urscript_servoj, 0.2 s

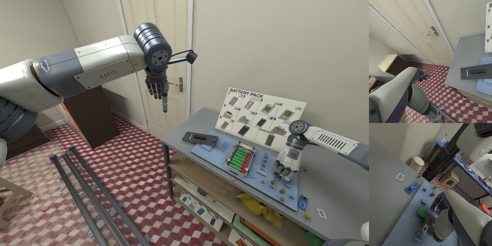R joints 47 83 -60 79 114 -103 -135, 348 -540 31, 0 0 -100, -64 77 0, 9, tips 18 30 106, 18 64 108, 6 44 74, -10 40 66, -22 39 59. L joints 111 11 -83 82 -106 91 -110, 589 -40 341, 0 0 -100, -100 0 0, 96, tips 15 12 123, 21 -106 124, 4 -106 125, -13 -107 122, -28 -104 102. Torso joints 682. Base. Camera 136 -20 560, 79 -18 -58, -23 -97 0
servoj([0.8246, 1.4539, -1.0512, 1.3710, 1.9905, -1.8058, -2.3598]) # right
rq_move(230) # right
set_thumb([0.018, 0.030, 0.106]) # right
set_index([0.018, 0.064, 0.108]) # right
set_middle([0.006, 0.044, 0.074]) # right
set_ring([-0.010, 0.040, 0.066]) # right
set_little([-0.022, 0.039, 0.059]) # right
servoj([1.9454, 0.1890, -1.4560, 1.4280, -1.8432, 1.5933, -1.9210]) # left
rq_move(0) # left
set_thumb([0.015, 0.012, 0.123]) # left
set_index([0.021, -0.106, 0.124]) # left
set_middle([0.004, -0.106, 0.125]) # left
set_ring([-0.013, -0.107, 0.122]) # left
set_little([-0.028, -0.104, 0.102]) # left
set_torso([0.682])
set_base([0.000, 0.000, 0.0000])

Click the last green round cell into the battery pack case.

servoj([0.8226, 1.4498, -1.0520, 1.3693, 1.9890, -1.8021, -2.3589]) # right
rq_move(231) # right
set_thumb([0.018, 0.029, 0.107]) # right
set_ring([-0.010, 0.040, 0.065]) # right
set_little([-0.021, 0.039, 0.060]) # right
